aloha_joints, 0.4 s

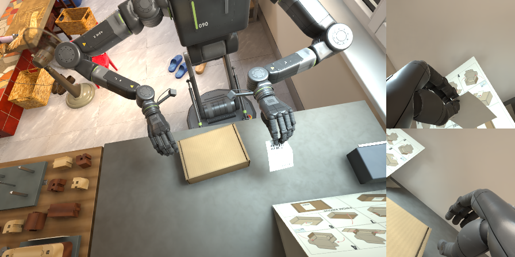R joints 54 79 -86 128 -37 -42 111, 467 -269 142, 65 14 -75, 73 16 67, 35, tips 15 22 124, 21 72 125, 4 72 125, -13 72 121, -28 74 109. L joints 60 30 -83 112 -32 -79 89, 564 61 201, 82 0 -58, -58 0 -82, 0, tips 15 -39 124, 21 -50 125, 4 -51 126, -12 -46 121, -28 -49 109. Torso joints 273. Base. Camera 784 -145 802, -49 -5 -87, 21 96 -17
[1.043, 0.531, -1.443, 1.957, -0.558, -1.385, 1.557, 0.00, 0.015, -0.039, 0.124, 0.021, -0.050, 0.125, 0.004, -0.051, 0.126, -0.012, -0.046, 0.121, -0.028, -0.049, 0.109, 0.942, 1.379, -1.504, 2.231, -0.641, -0.726, 1.929, 0.36, 0.015, 0.022, 0.124, 0.021, 0.072, 0.125, 0.004, 0.072, 0.125, -0.013, 0.072, 0.121, -0.028, 0.074, 0.109, 0.273, 0.000, 0.000, 0.000]

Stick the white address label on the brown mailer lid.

[1.044, 0.527, -1.445, 1.960, -0.560, -1.392, 1.552, 0.00, 0.015, -0.050, 0.120, 0.020, -0.042, 0.122, 0.004, -0.047, 0.123, -0.012, -0.046, 0.121, -0.028, -0.049, 0.109, 0.938, 1.385, -1.504, 2.232, -0.651, -0.724, 1.940, 0.37, 0.015, 0.022, 0.124, 0.021, 0.072, 0.125, 0.004, 0.072, 0.125, -0.013, 0.072, 0.121, -0.028, 0.074, 0.109, 0.273, -0.008, -0.019, 0.004]
